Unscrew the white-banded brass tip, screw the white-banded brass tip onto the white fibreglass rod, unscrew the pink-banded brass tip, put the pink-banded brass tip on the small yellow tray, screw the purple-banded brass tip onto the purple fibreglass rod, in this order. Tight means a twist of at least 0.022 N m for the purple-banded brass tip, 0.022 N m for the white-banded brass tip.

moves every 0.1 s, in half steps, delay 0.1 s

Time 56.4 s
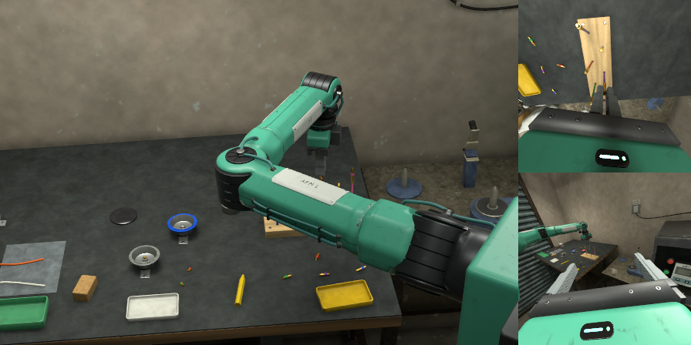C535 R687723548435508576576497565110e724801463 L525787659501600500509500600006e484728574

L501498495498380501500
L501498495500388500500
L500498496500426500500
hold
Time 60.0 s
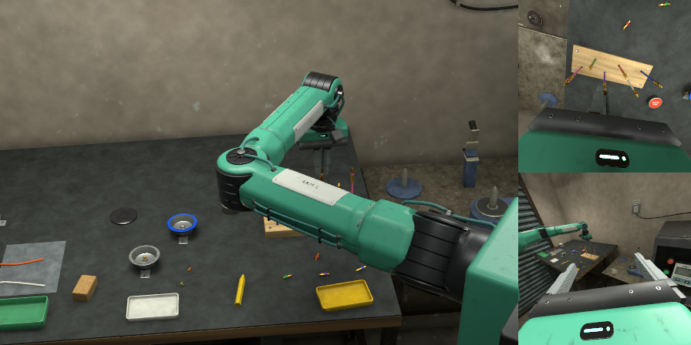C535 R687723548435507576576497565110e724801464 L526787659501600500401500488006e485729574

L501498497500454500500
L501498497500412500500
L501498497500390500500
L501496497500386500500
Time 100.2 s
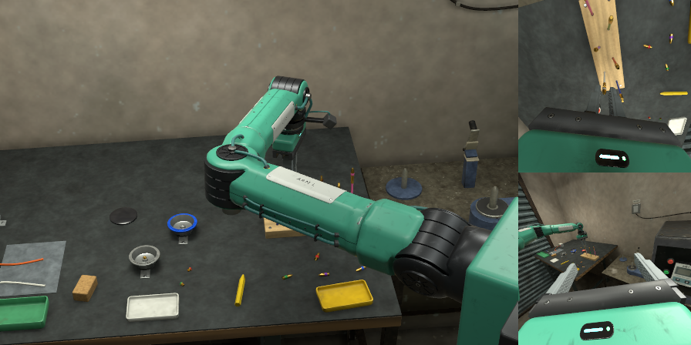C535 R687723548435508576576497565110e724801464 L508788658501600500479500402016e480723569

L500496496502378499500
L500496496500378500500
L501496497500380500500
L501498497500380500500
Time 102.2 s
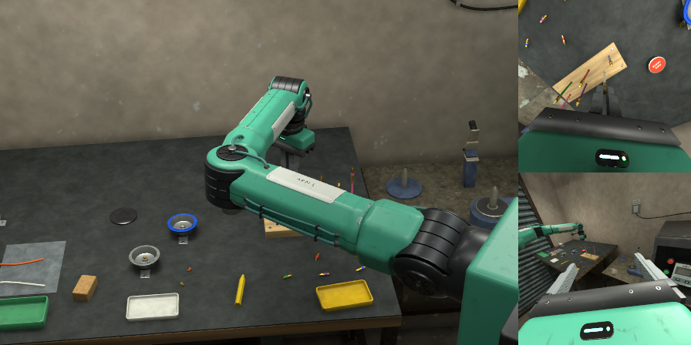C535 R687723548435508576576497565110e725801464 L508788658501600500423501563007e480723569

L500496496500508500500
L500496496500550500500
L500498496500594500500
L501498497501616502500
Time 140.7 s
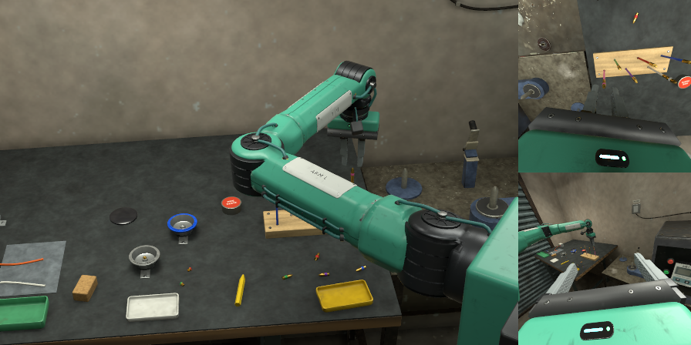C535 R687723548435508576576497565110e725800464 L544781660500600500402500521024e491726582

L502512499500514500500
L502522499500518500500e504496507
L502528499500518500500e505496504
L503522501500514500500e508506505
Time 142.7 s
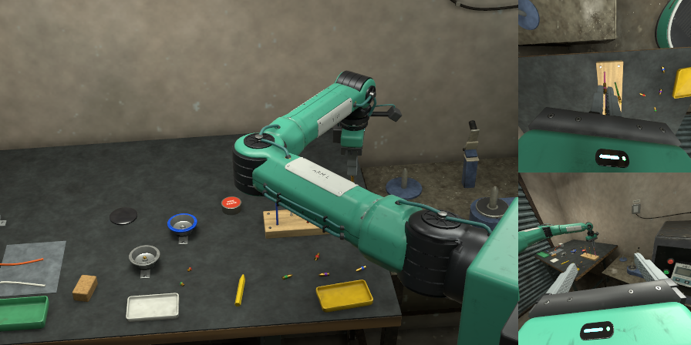C535 R687723548435507576576497565110e725800464 L544788660500600500493500400006e492726582

L502502496500378500500
L502502496500378500500
L502502499500376500500
L502502499500376500500e501494502
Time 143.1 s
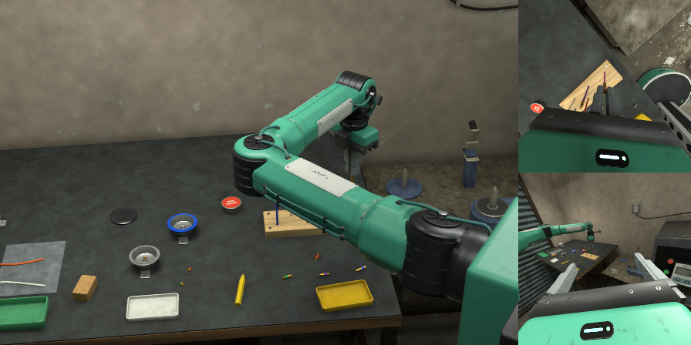C535 R687723548435507576576497565110e725800464 L544788660500600500572500431006e492727582

L502502499500376500500
L502502499500376500500
L502502499500376500500
L502502499500376500500
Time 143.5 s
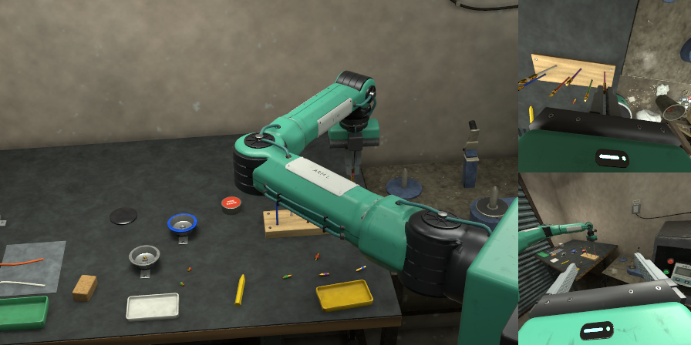C535 R687723548435507576576497565110e725800464 L544788660500600499599500512006e492726582

L501502497500378500500
L501502497500378500500
L501502497500376500500
L501502497500376500500
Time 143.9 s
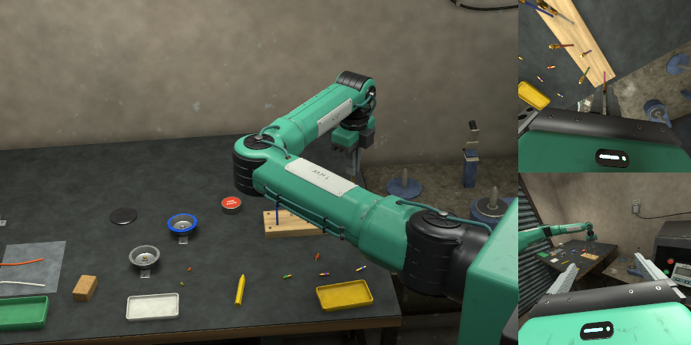C535 R687723548435507576576497565110e725800464 L544788660501600500554500584006e492727582

L501502497500376500500
L501502497498376501500e506498506
L501502497498384501500
L501502497500426500500
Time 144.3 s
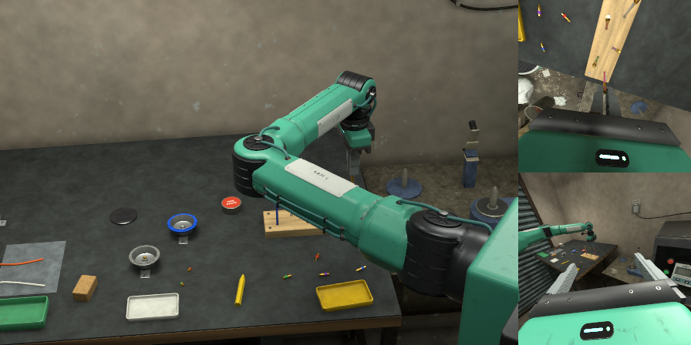C535 R687723548435508576576497565110e724800463 L544788660500600500469500595006e492727582

L501502497500470500500
hold
hold
L501498497
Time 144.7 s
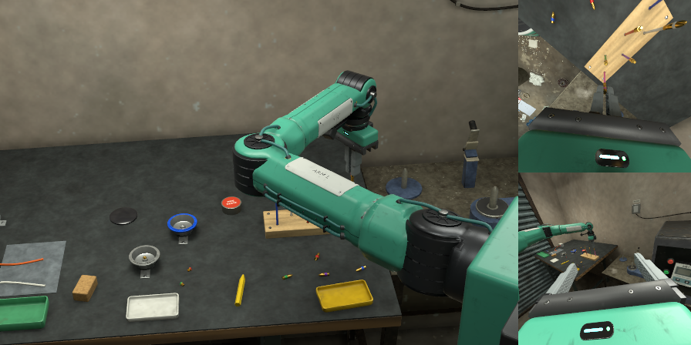C535 R687723548435507576576497565110e724800463 L544788660500600500440500580006e492726582

hold
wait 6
L501498497500508500510
L501500497500548500500
L501502497500594500500
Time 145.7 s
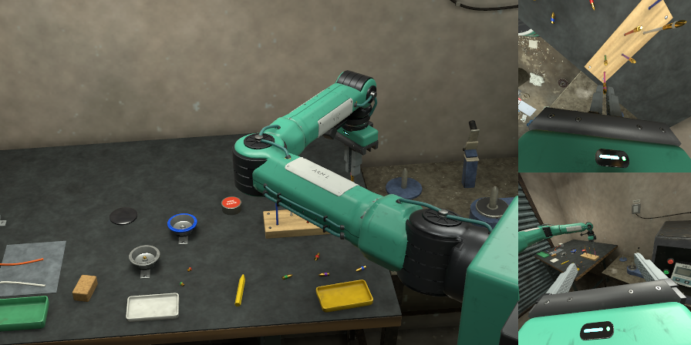C535 R687723548435508576576497565110e724800463 L544788660500600500442500581016e492726582

L501500497502618499500
L501498497500620500500
L500496496500620500500
L501498497500622500500
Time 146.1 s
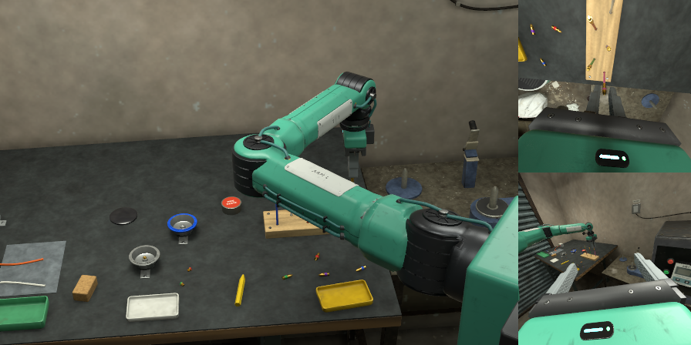C535 R687723548435508576576497565110e724800463 L544789660500600500523500597016e492727582

L501498497500622500500
L501496497500622500500
L501496497502622499500e502494503
L501498497502622499500
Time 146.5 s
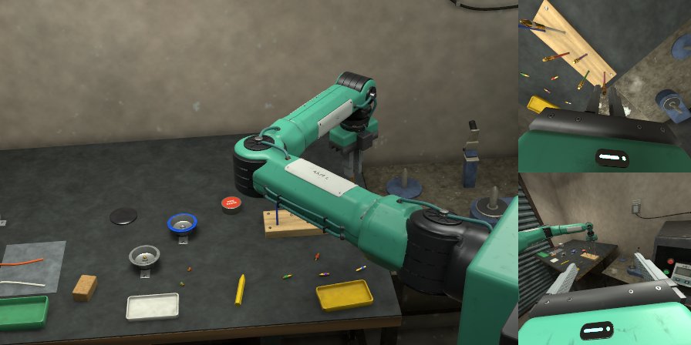C535 R687723548435508576576497565110e724800463 L544789660500600499585500553016e492727582

L501496497502622499500
L501498497501622502500
L501498497501622502500
L501498497500622500500
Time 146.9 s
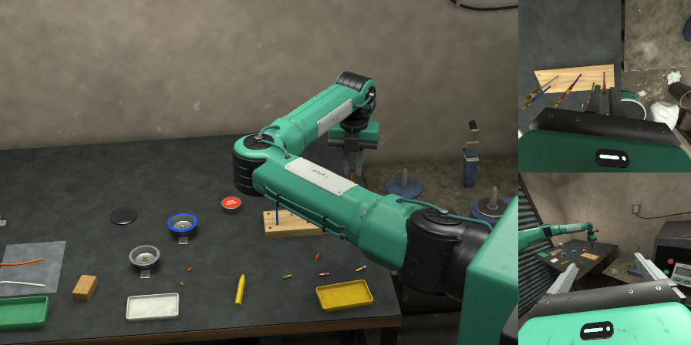C535 R687723548435508576576497565110e724800463 L544789660500600500591500458016e492727582

L501496497500622500500
L501496497500622500500
L501496497500622500500
L501498497500620500500e502494503
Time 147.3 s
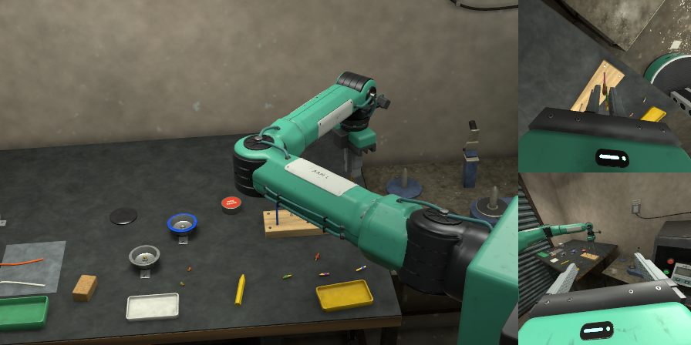C535 R687723548435508576576497565110e724800463 L544789660500600500525500403016e492727582

L501498497500620500500
L501496497502622499500
L500498496500622500500
L498498497500622500500
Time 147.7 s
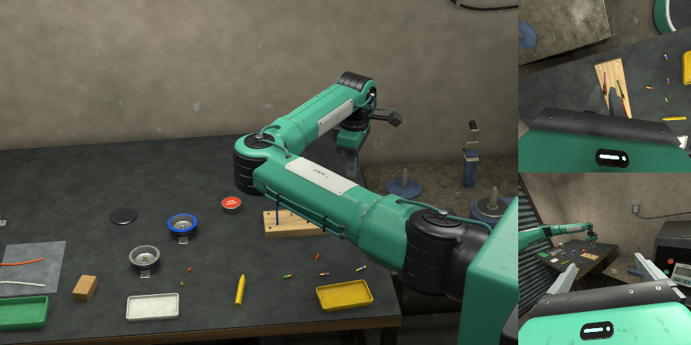C535 R687723548435507576576497565110e724800463 L544789660500600500451500413016e492726582

L501498497500622500500
L502496499500622500500
L501496497500622500500
L501496497500614500484
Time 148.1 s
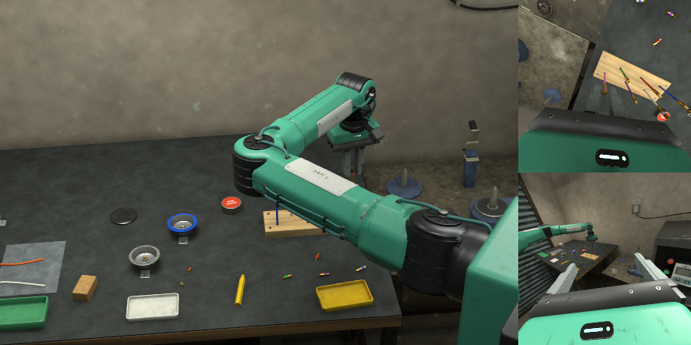C535 R687723548435508576576497565110e724800463 L544789660501600500402500482016e492727582

L501498497501574502500
L501498497
L501498497502504499500
L501498497500492500500
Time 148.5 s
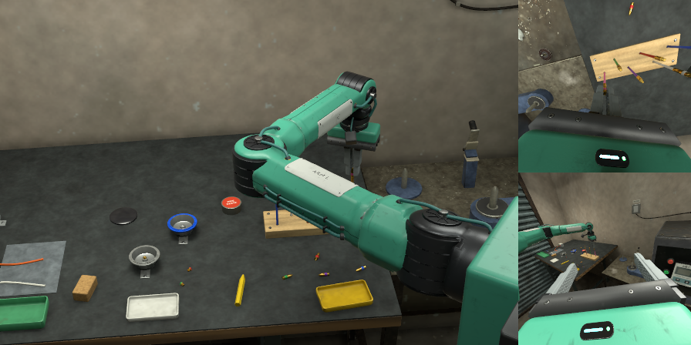C535 R687723548435508576576497565110e724800463 L544788660500600500407500536007e492727582

L501498497500450500500
L501498497500406500500e502492503
L501498497500384500500
L501498497500380500500
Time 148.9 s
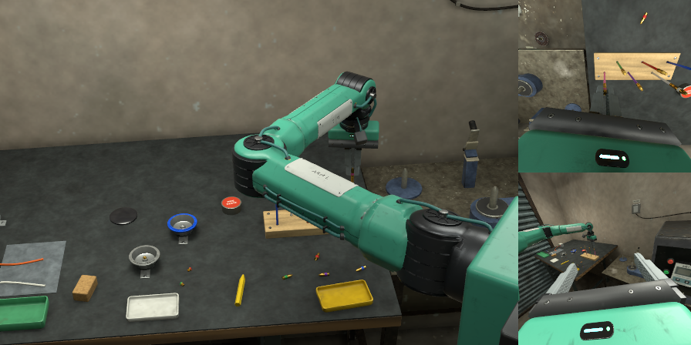C535 R687723548435508576576497565110e724800463 L544788660500600500400500502007e492726582

L501498497500378500500
L501498497502378499500
L501498497500378500500
L501498497500378500500
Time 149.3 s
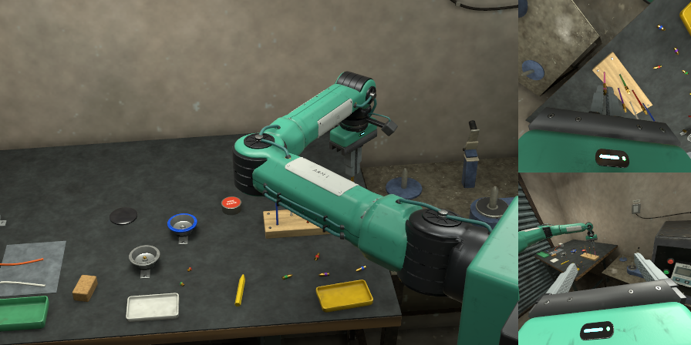C535 R687723548435508576576497565110e724800463 L544788660500600500434500425007e492726582

L501498497500378500500
L501498497502378499500
L501498497502378499500
L501498497500378500500
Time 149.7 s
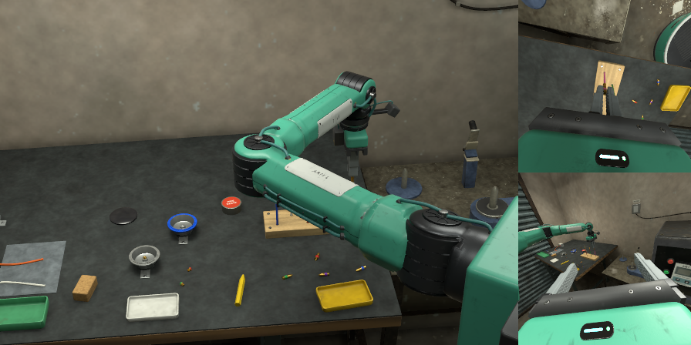C535 R687723548435508576576497565110e724800463 L544788660500600500516500401007e492727582

L501498497500378500500e503494505
L501498497500378500500
L501498497500378500500
L501498497500378500500
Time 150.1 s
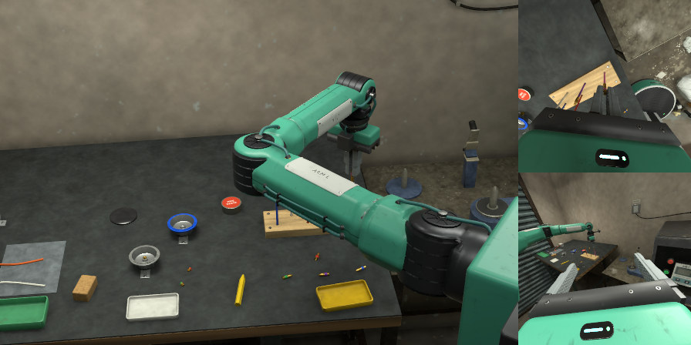C535 R687723548435507576576497565110e724800463 L544788660500600500586500450007e492726582

L501498497500378500500
L501498497500378500500
L501498497500378500500
L501498497500380500500
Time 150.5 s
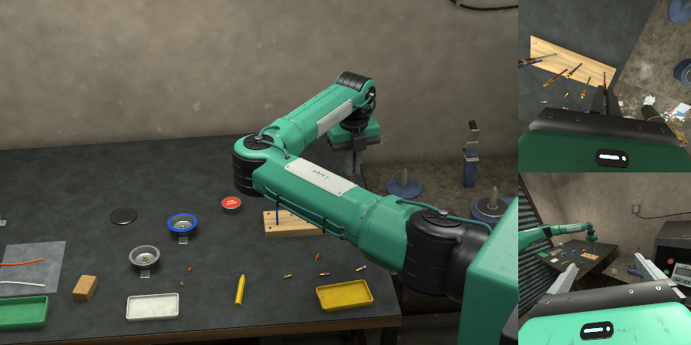C535 R687723548435508576576497565110e725800463 L544788660500600500594500535007e492727582

L501498497500378500500
L501498497500378500500
L501498497500378500500e506498506
L501498497500378500500
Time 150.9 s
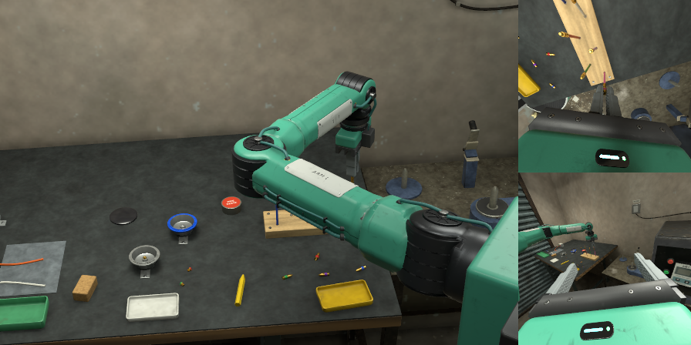C535 R687723548435508576576497565110e725800463 L544788660500600500533500594007e492727582

L501498497500378500500
L501498497500386500500
L501498497499428498500
L501498497499472498500
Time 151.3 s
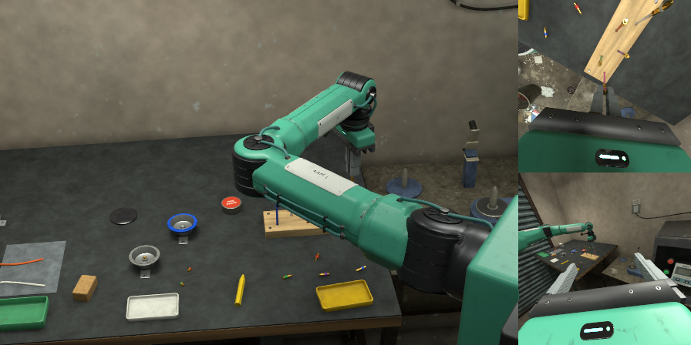C535 R687723548435508576576497565110e724800463 L544788660500600500450500587007e492727582

hold
hold
L501498497500548500510
L501498497500598500509
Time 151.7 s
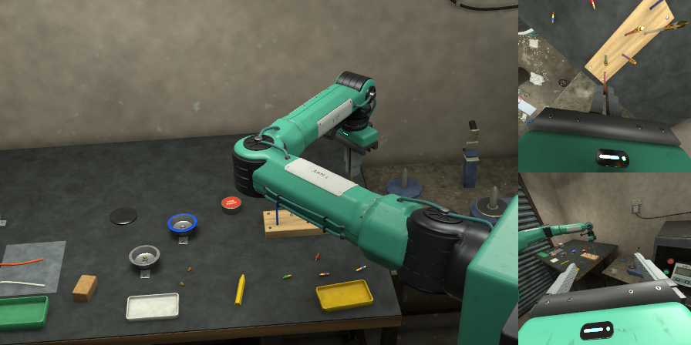C535 R687723548435508576576497565110e724800463 L544788660501600499440501580007e492727582

L501498497502620499500
L501496497502622499500e503496505
L501496497501622502500
L501496497501622502500
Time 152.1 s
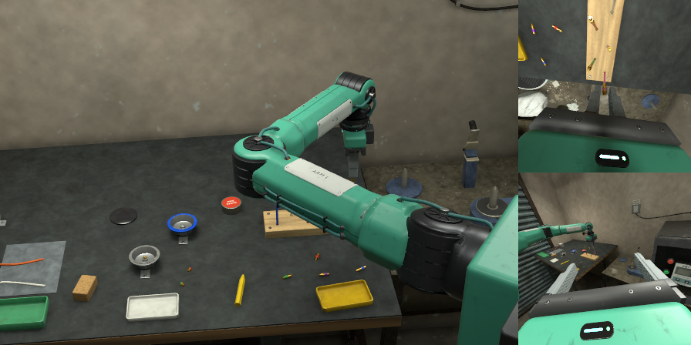C535 R687723548435508576576497565110e724800463 L544789660501600499513500599016e492727582

L501498497500622500500
L501498497502622499500
L501496497502622499500
L501496497500622500500
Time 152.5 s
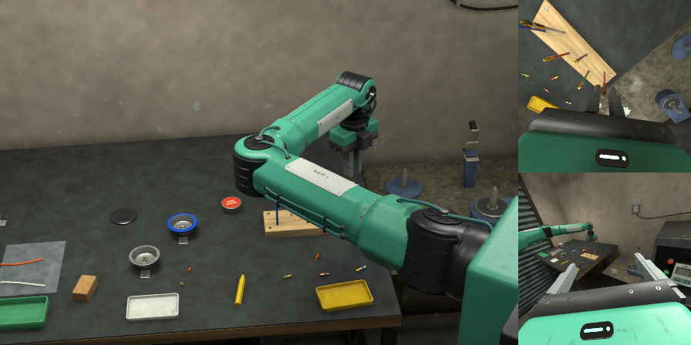C535 R687723548435508576576497565110e724800463 L544788660500600500585500553016e492727582

L501496497500622500500e503494505
L501498497500622500500
L499496498502620499500
L501498497500622500500
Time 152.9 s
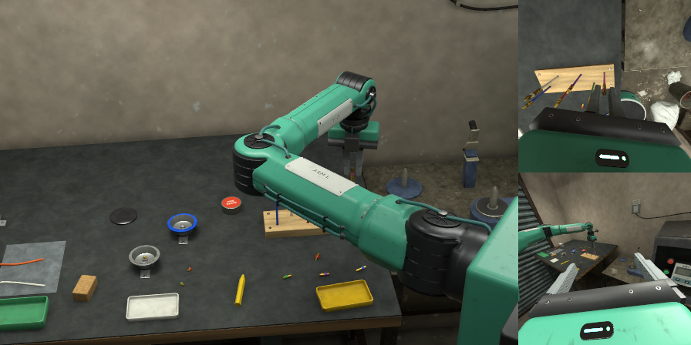C535 R687723548435507576576497565110e725800463 L544788660500600500595499469016e492726582

L501498497502622499500
L501498497500622500500
L500496496501622502500
L501496497500622500500
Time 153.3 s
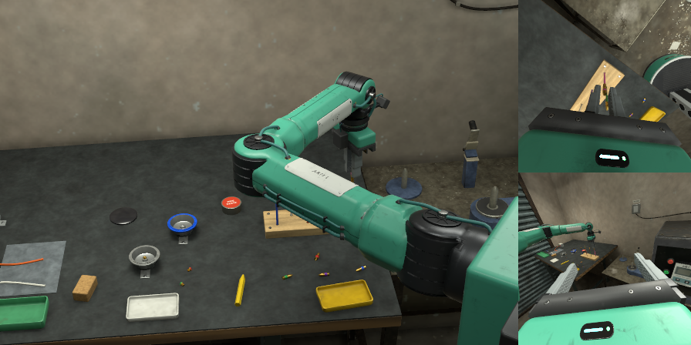C535 R687723548435508576576497565110e725800463 L544788660501600499536499407016e492727582

L501496497502622499500
L501498497502622499500
L501498497500620500500e502492503
L501498497500622500500
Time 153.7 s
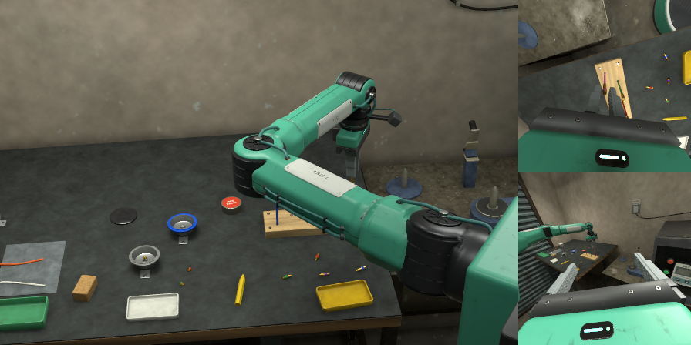C535 R687723548435508576576497565110e725800463 L544788660501600500451500413016e491727582

L502496499500622500500
L501498497501622502500
L501496497501622502500
L500496496500614500484
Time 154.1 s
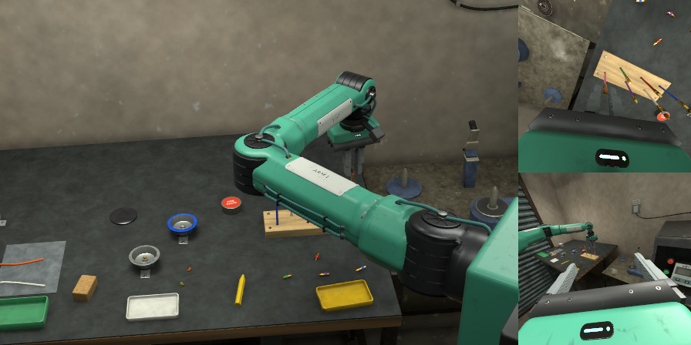C535 R687723548435508576576497565110e725800463 L544788660500600500402500482016e492726582

L501496497500572500500
L501498497500528500500
hold
L501498497500492500500
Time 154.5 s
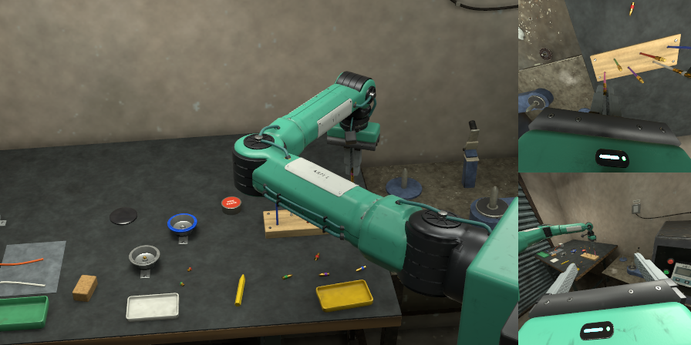C535 R687723548435508576576497565110e725800463 L544788660500600500407501536007e492726582

L501498497500450500500
L501498497500406500500
L501498497500384500500
L501498497500380500500
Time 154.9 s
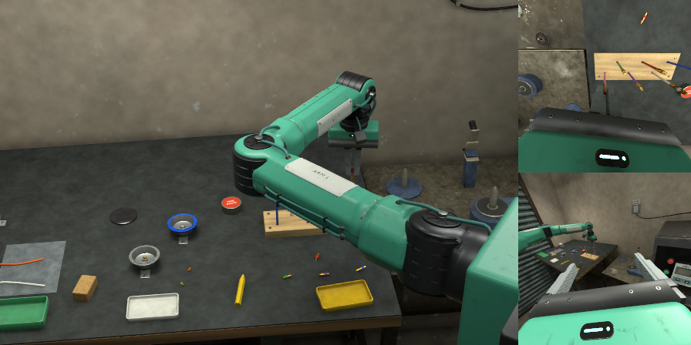C535 R687723548435508576576497565110e725800463 L544788660500600499400500502007e492727582

L501498497500378500500
L501498497500378500500e502494503
L501498497500378500500
L501498497500378500500
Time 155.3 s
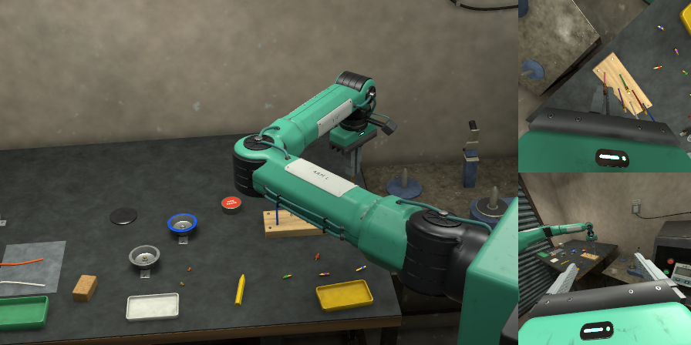C535 R687723548435508576576497565110e725800463 L544788660500600500443500418007e492726582

L501498497500378500500
L501498497500378500500
L501498497500378500500
L501498497500378500500
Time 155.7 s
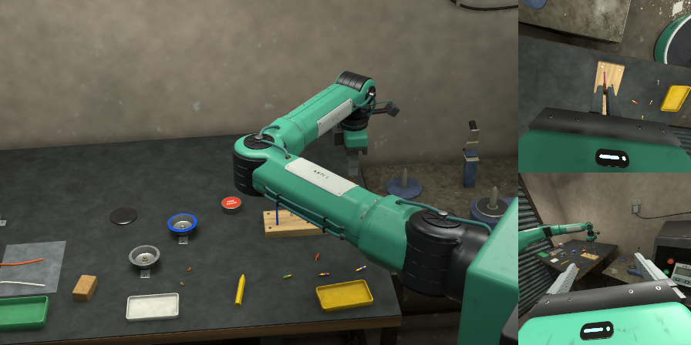C535 R687723548435508576576497565110e725800463 L544788660501600500516500401007e492727582

L501498497500378500500
L501498497500380500500
L501498497500380500500
L501498497500378500500e503494505
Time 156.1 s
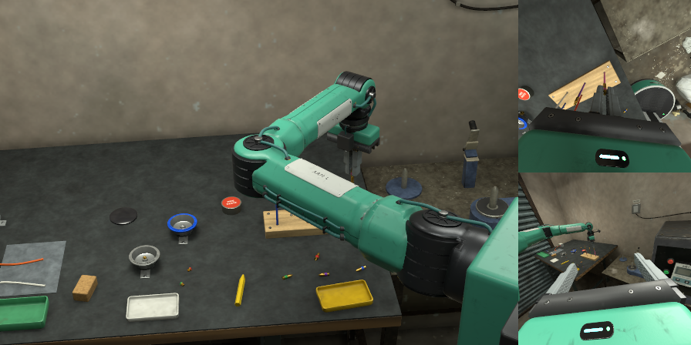C535 R687723548435508576576497565110e725800463 L544788660501600500586499450007e492727582

L501498497500378500500
L501498497500378500500
L501498497500378500500
L501498497500378500500
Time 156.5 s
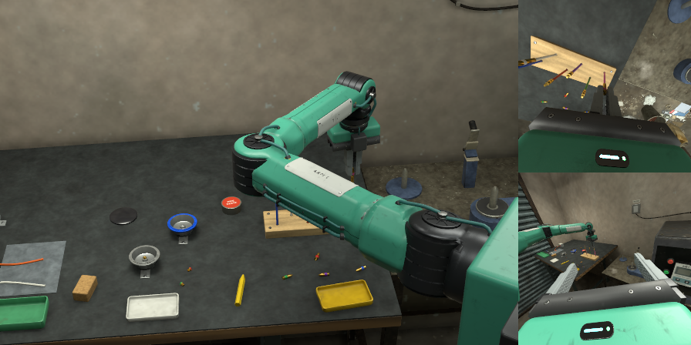C535 R687723548435507576576497565110e725800464 L544788660500600500590500545007e492726582

L501498497500378500500
L501498497500378500500
L501498497500378500500
L501498497499378498500
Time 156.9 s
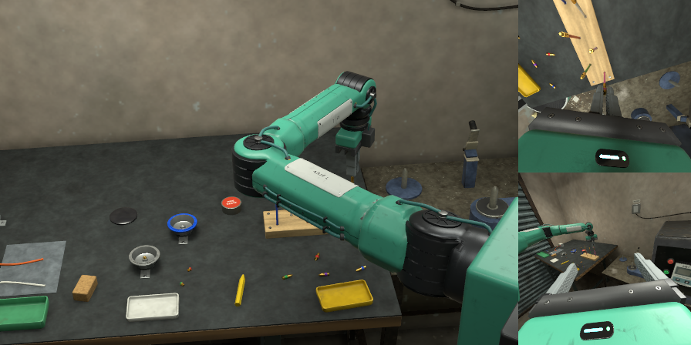C535 R687723548435508576576497565110e725800464 L544788660500600500533500594007e492727582

L501498497499378498500
L501498497500386500500e505498504
L501498497500426500500
hold
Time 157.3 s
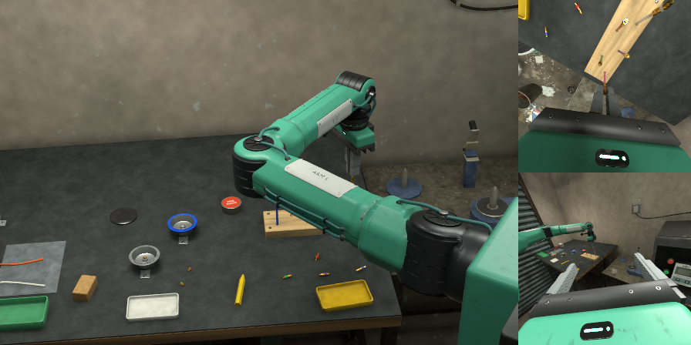C535 R687723548435508576576497565110e724800463 L544788660500600500450501587007e492727582

L501498497500496500500
hold
L501498497500508500510
L501498497500548500509
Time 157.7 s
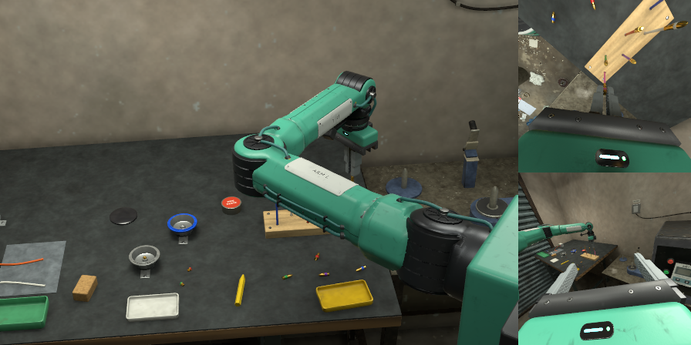C535 R687723548435508576576497565110e724800463 L544788660500600500440501580007e492727582

L501498497500592500500
L501496497502616499500
L501496497502622499500
L501496497501622502500
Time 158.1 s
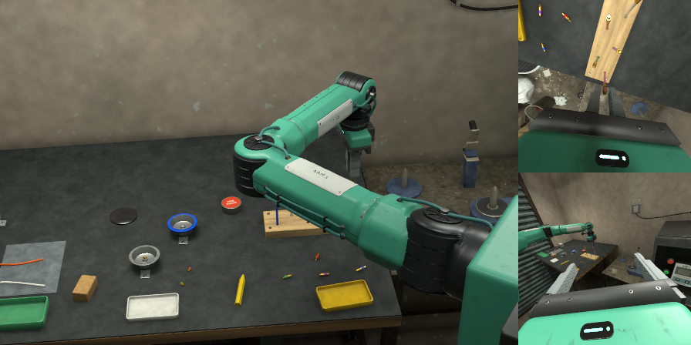C535 R687723548435508576576497565110e724800463 L544788660501600499490501600016e492727582

L501496497501622502500e503494505
L501496497500622500500
L501496497502622499500
L501498497500622500500
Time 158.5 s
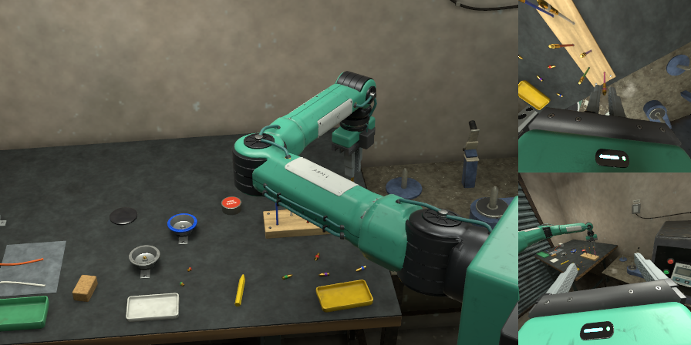C535 R687723548435507576576497565110e724800463 L544788660500600500571500571016e492726582

L501498497500622500500
L501496497500622500500
L501496497502622499500
L501498497502622499500
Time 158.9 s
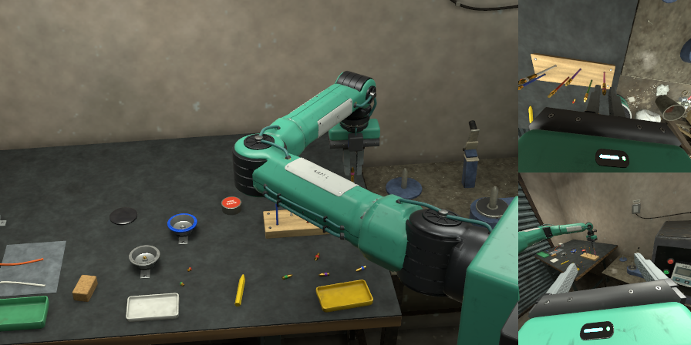C535 R687723548435508576576497565110e724800463 L544788660500600499600500491016e492727582

L501498497500622500500
L501498497501622502500
L501496497502622499500e502494503
L501496497500622500500
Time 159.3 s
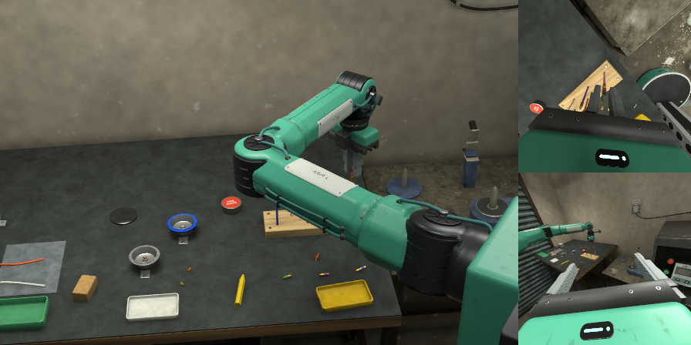C535 R687723548435508576576497565110e724800463 L544788660500600500556500417016e492727582

L499496498500622500500
L501498497500622500500
L501498497500622500500
L501498497500622500500
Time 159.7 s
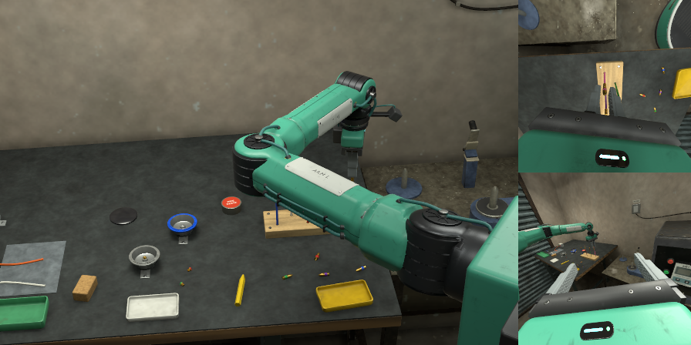C535 R687723548435508576576497565110e724800463 L544788660500600500472500404016e492727582

L501498497500620500500
L501496497502620499500
L501496497502622499500
L500496496500622500500e502494503
